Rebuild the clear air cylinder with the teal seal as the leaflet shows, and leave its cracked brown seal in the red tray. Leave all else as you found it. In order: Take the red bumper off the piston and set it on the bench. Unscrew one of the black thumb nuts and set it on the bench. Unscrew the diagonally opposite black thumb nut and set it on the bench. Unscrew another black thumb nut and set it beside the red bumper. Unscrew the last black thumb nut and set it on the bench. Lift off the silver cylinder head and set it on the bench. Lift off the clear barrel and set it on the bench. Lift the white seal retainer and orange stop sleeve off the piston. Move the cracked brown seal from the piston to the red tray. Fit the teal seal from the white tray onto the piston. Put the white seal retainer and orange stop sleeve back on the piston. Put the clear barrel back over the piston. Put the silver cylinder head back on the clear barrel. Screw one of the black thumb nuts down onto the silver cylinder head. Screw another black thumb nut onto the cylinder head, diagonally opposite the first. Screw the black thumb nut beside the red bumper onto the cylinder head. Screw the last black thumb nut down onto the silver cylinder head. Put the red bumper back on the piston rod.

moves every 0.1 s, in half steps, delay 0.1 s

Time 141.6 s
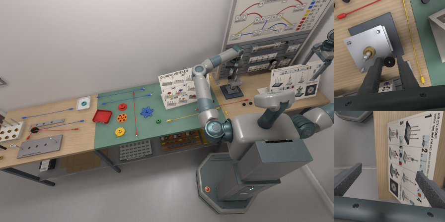C555 R721717469500600500497500600128e757674396 L608764510501600500401500511035e535707467

hold
hold
L498498498500506502500
hold
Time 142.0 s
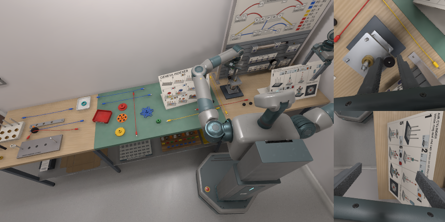C555 R721717469500600500497500600128e757674396 L608764510500600501410500543035e535708467

L498498498500500500465
hold
hold
hold
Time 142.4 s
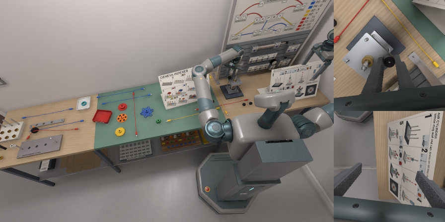C555 R721717469500600500497500600128e757674396 L608764510500600500410500543025e535708467

L498498498500492500500
L498498498500456500500
L498498498500412500500
L498498498500380498500e502488498
L498498498500364498500
